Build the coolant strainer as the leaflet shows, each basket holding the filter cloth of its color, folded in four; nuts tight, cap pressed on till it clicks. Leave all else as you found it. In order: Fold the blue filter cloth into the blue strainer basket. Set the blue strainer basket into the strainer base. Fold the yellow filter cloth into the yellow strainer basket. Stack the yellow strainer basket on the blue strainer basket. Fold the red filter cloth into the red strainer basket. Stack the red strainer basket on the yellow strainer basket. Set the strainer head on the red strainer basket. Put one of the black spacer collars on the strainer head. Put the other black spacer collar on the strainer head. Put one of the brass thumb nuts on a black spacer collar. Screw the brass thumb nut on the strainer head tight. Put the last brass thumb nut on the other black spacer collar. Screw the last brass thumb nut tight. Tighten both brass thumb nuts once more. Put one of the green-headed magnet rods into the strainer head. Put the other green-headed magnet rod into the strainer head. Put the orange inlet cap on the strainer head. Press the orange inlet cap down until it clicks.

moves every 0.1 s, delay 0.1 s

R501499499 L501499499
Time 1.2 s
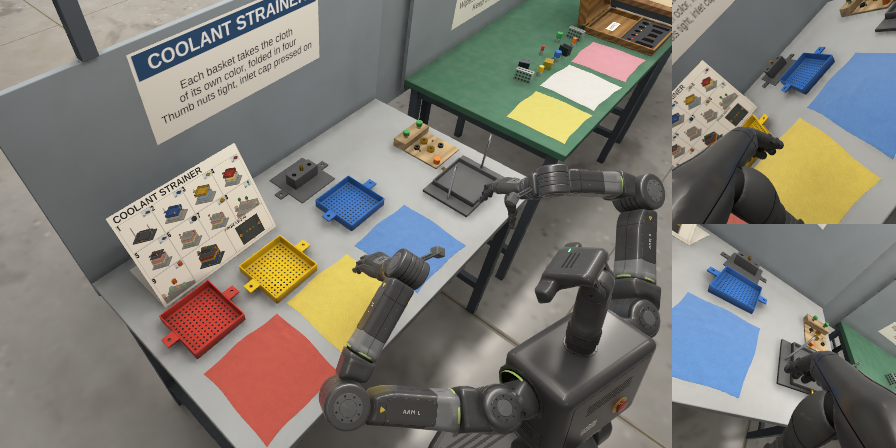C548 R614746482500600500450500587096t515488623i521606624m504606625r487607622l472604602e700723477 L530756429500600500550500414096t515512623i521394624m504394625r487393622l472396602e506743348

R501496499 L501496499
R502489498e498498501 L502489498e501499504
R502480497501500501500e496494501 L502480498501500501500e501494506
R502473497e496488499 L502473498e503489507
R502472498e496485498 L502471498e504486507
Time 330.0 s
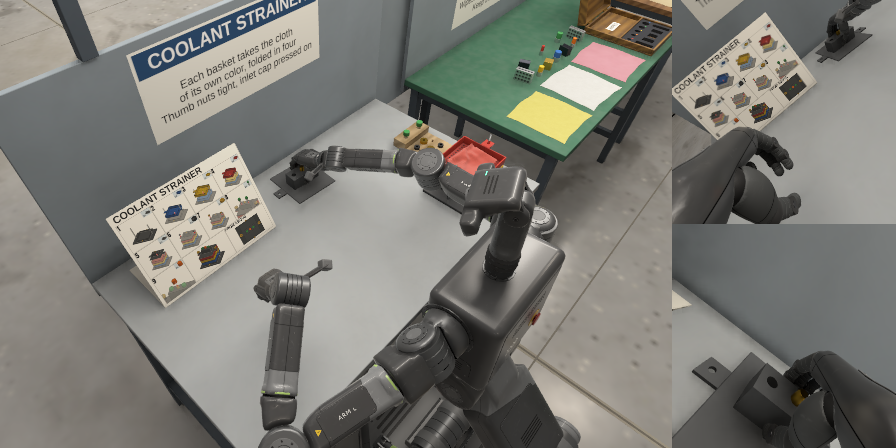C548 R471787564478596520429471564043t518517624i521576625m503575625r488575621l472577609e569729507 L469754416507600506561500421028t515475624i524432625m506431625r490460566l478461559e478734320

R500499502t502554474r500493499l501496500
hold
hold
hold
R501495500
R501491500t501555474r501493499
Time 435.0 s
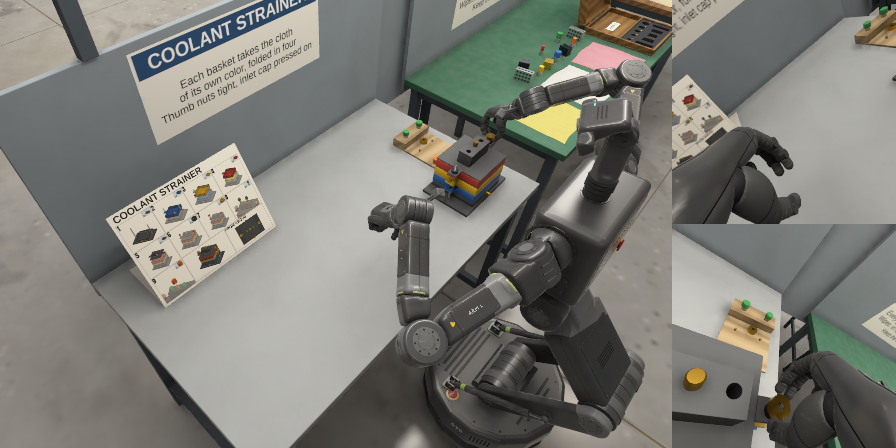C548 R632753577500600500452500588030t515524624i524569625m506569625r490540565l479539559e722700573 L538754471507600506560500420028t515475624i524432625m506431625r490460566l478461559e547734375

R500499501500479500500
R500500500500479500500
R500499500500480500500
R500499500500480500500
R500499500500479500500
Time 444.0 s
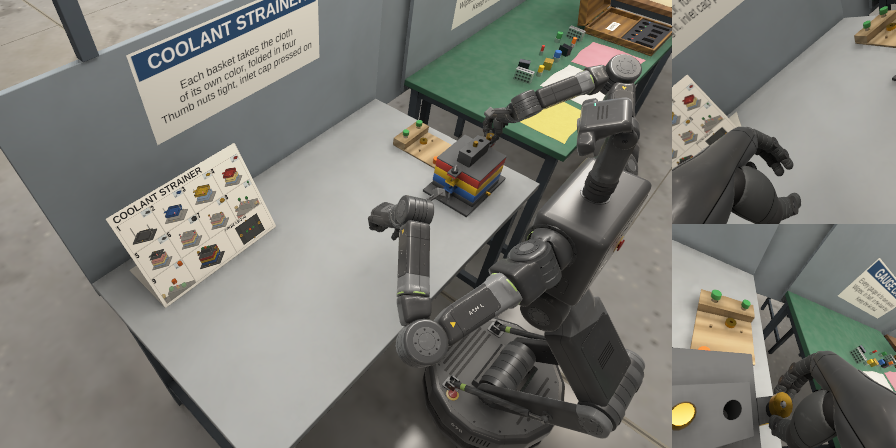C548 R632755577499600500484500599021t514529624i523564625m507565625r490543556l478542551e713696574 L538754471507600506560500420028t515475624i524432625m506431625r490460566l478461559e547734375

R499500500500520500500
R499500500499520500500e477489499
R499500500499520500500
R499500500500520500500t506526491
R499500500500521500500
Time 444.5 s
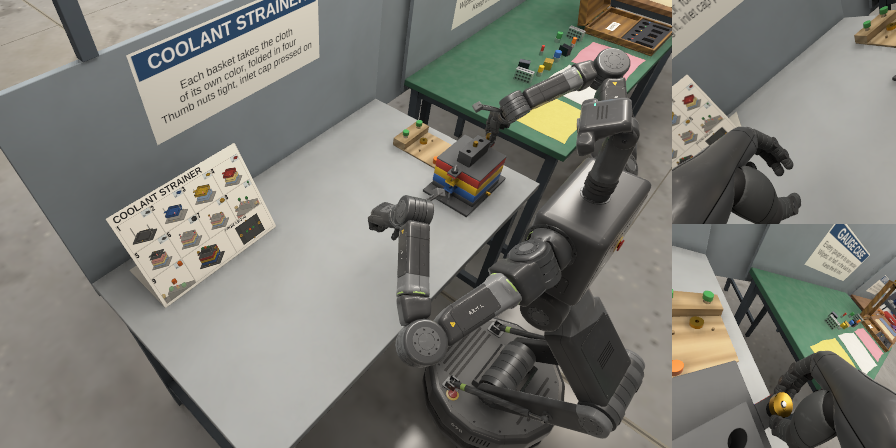C548 R632755577499600500518500598021t514529624i523564625m507565625r490543556l478542551e703691575 L538754471507600506560500420028t515475624i524432625m506431625r490460566l478461559e547734375

R499500501500521500500
R499500501499521500500
R499500501499520500500
R499501501499520500500e483496498
R499500501500520500500
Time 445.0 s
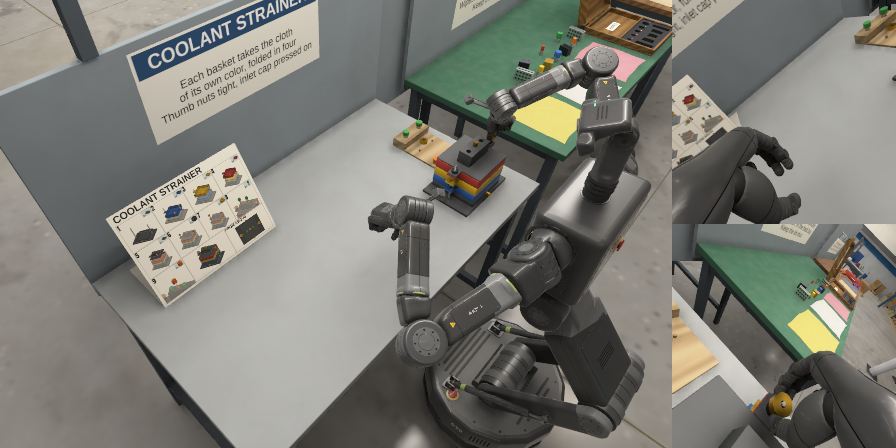C548 R632755577500600500551500586021t515529624i523564625m507565624r490543556l478542551e694690575 L538754471507600506560500420028t515475624i524432625m506431625r490460566l478461559e547734375

R499500500500521500500
R499501501500521500500e486497498
R499501501499520500500e486491495
R499500501499520500500
R499500501500516500500
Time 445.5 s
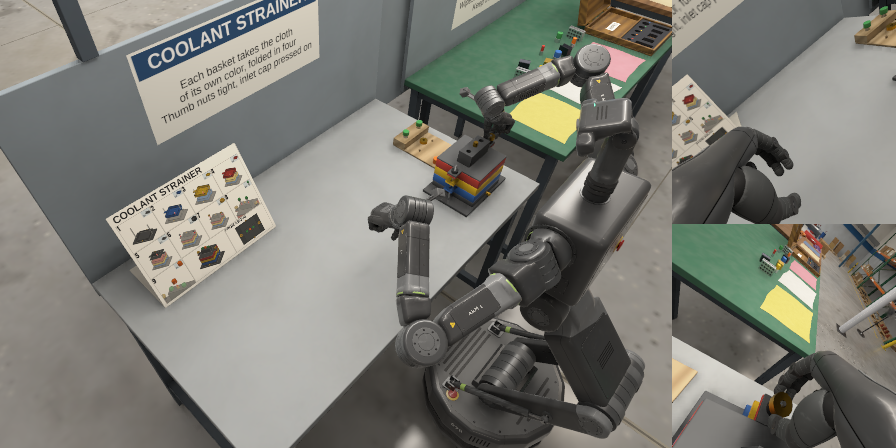C548 R632755577500600500577500563021t516529624i523565625m507565624r490543556l478542551e686687573 L538754471507600506560500420028t515475624i524432625m506431625r490460566l478461559e546734375

R500501501500509500500
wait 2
Rt503520493i499491497m499490496
Rt501507498i500497499m500497499
Rt500499500i500501500m500501500
Rt500499500i500501500
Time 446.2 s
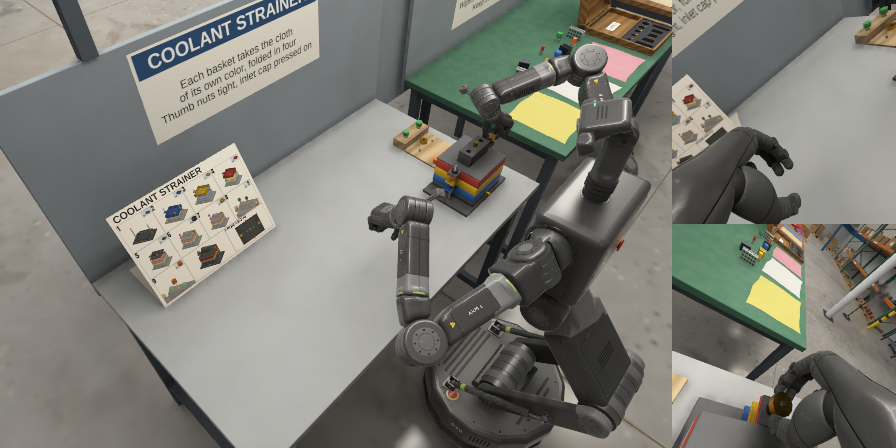C548 R632755577500600500584500554021t516529624i524565625m506565625r490543556l478542551e684687573 L538754471507600506560500420028t515475624i524432625m506431625r490460566l478461559e547734375

Rt500498500i499502500m500502500
R500500501
R500499500500499501500t500498500i500502500
R500498500500492501500i500501500m500501500e504496498
R501497500500484500500i500499500
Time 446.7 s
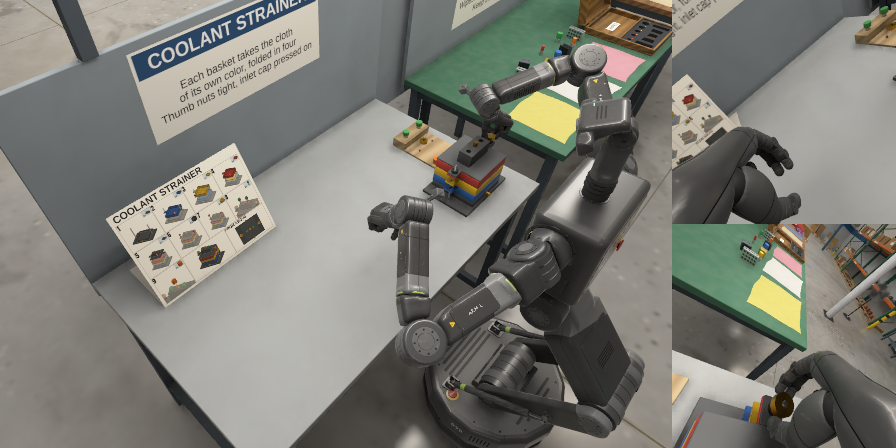C548 R632755577500600500584500554027t515526624i523568625m506568625r490543556l478542551e684687573 L538754471507600506560500420028t515475624i524432625m506431625r490460566l478461559e547734375

R501496500500480500500i500499500
R501496500500479500500
R501496500500479500500i500501500r500499502l500499501
R501497500500479500500
R501498500500479500500r500497503l501497503
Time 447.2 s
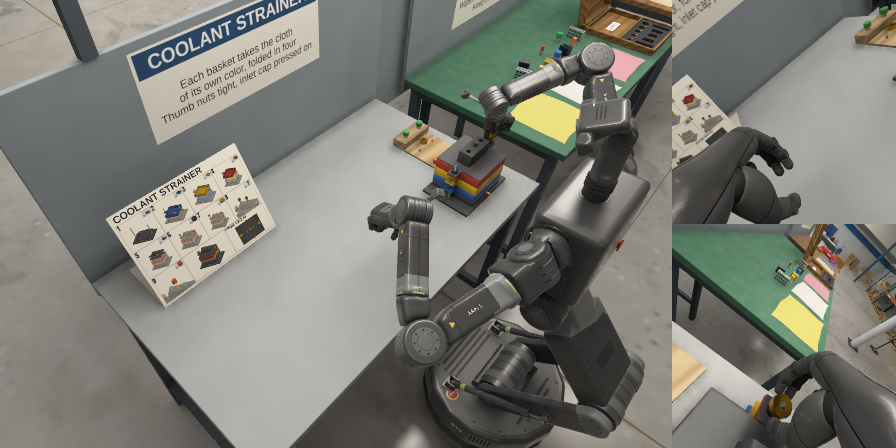C548 R632754577500600500563500578028t515525624i523568625m506569625r490543556l478542551e689686573 L538754471507600506560500420028t515475624i524432625m506431625r490460566l478461559e546734375

R501499500500479500500r500497503l501499505
R501499500500479500500r500498503e517501500
R501499500500479500500l500500503
R501499500500479500500r500500502l500500502
R501500500500479500500r500500502
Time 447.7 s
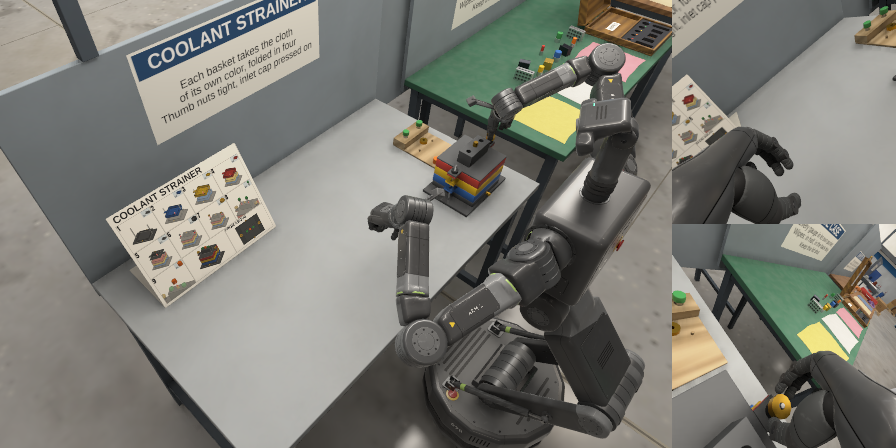C548 R632754577500600500531500595028t515525624i523568625m506569625r490540561l479540556e698687573 L538754471507600506560500420028t515475624i524432625m506431625r490460566l478461559e547734375

R501499500500479500500r500500502l500500502
R501499500500479500500r500500502
R501499500500479501500r500500502e523508499
R501500500500479501500r500500502l501500501
R501500500500479500500r500500502
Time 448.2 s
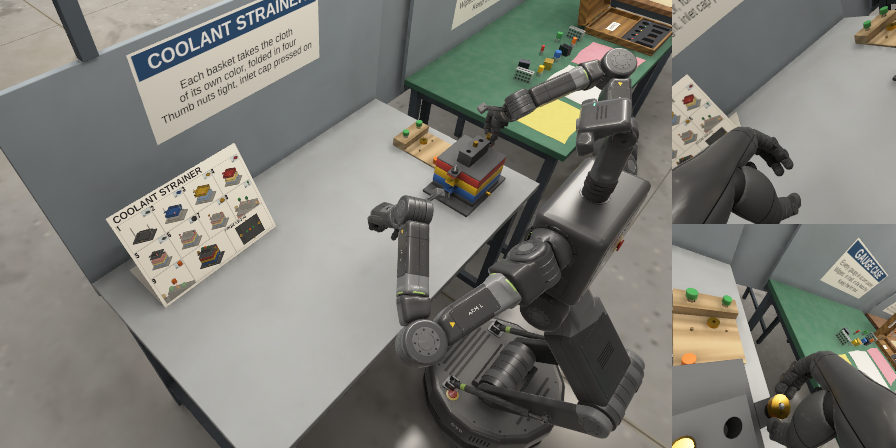C548 R632753577500600500495500600029t515525624i523568625m506569625r490540564l478540558e708691573 L538754471507600506560500420028t515475624i524432625m506431625r490460566l478461559e547734375

R501500500500479500500
R500499500500479500500e523519500
R501499500500479500500
R501500500500479500500
R501499500500479501500
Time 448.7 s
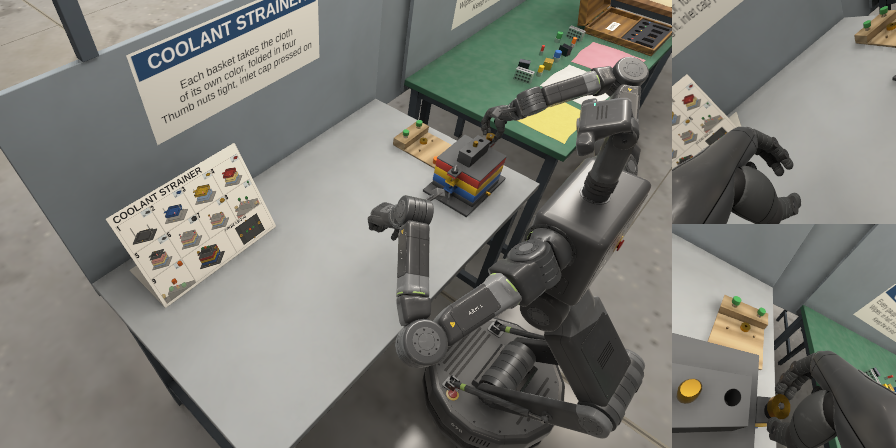C548 R632754577500600500460500592029t515525624i523568625m506569625r490540565l479540559e719698573 L538754471507600506560500420028t515475624i524432625m506431625r490460566l478461559e547734375

R500499500500479500500
R500500500500479500500
R500500501500479500500
R501500501500479500500
R501499501500479500500
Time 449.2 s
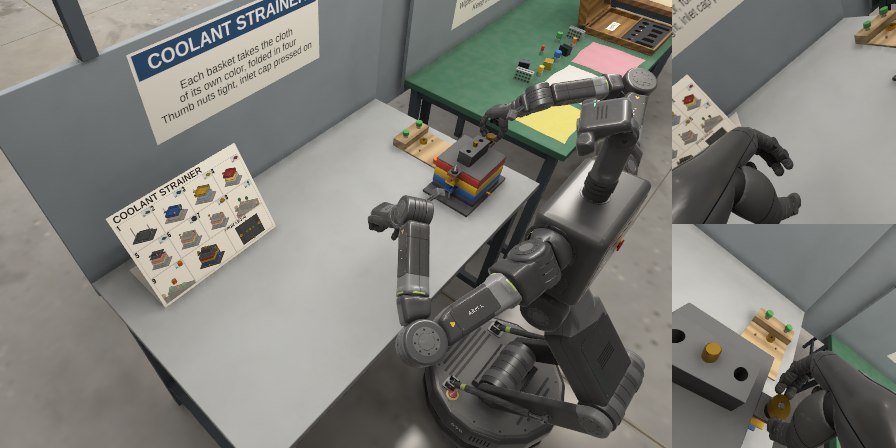C548 R632754577500600500433500574029t515525624i523568625m506569625r490540565l479540559e728706571 L538754471507600506560500420028t515475624i524432625m506431625r490460566l478461559e547734375

R500499500500479500500
R500500500500479500500
R500500500500479500500
R500499500500479500500
R500499500500479500500
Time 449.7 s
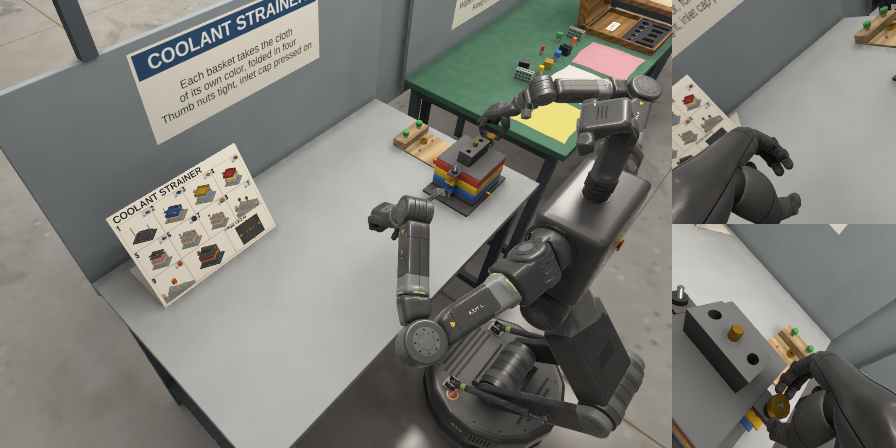C548 R632754577500600500409500542029t515525624i523568625m506569625r490540565l479540559e733711570 L538754471507600506560500420028t515475624i524432625m506431625r490460566l478461559e547734375

R500500500500479500500
R500500501500479500500
R500499501500479500500
R500499500500479500500
R500500500500479500500e496497502
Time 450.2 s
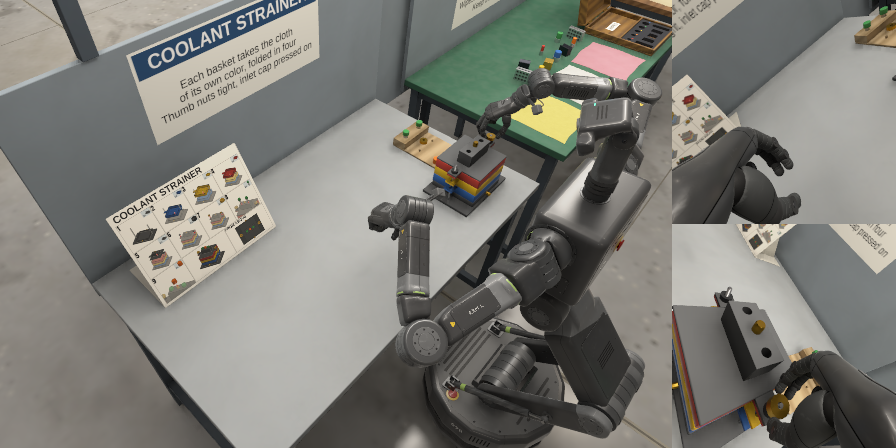C548 R632753577500600500400500508029t515525624i523568625m506569625r490540565l479540559e733712570 L538754471507600506560500420028t515475624i524432625m506431625r490460566l478461559e547734375

R500500500500479500500
R500499500500479500500
R500499500500478500500
R500500500500479500500
R500500500500479500500
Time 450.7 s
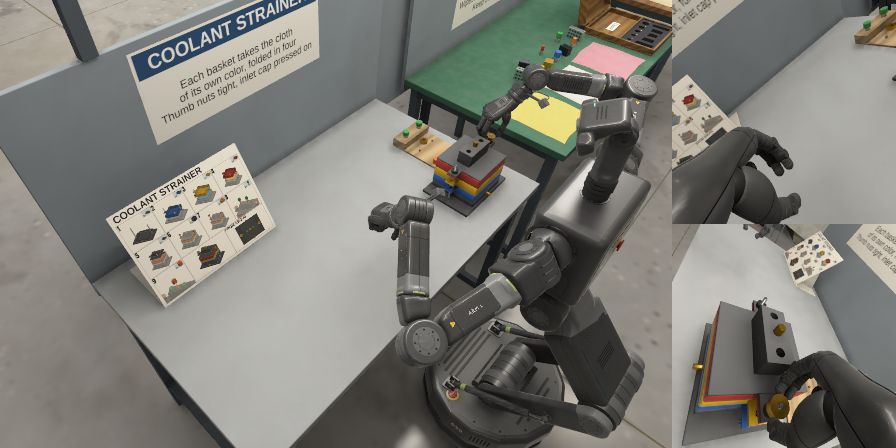C548 R632753577500600500404500472029t515525624i523568625m506569625r490540565l479540559e730711571 L538754471507600506560500420028t515475624i524432625m506431625r490460566l478461559e547734375

R500499500500479500500e487493505
R500499500500479500500
R500499500500479500500
R500500500500479500500
R500500501500479500500
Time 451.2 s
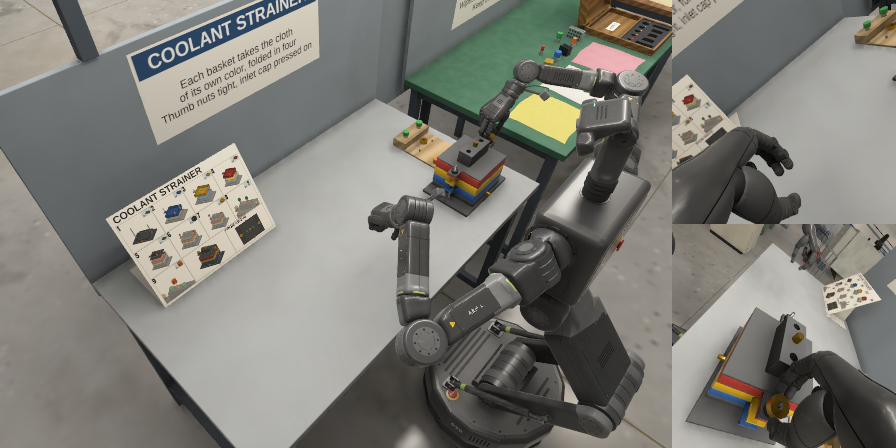C548 R632754577500600500420500440029t515525624i523568625m506569625r490540565l479540559e723709574 L538754471507600506560500420028t515475624i524432625m506431625r490460566l478461559e546734375

R500499500500479500500
R500499500500479500500e482494505
R500499500500479500500
R500501500500479500500
R500503500500480500500t500501500i500498500m500498500
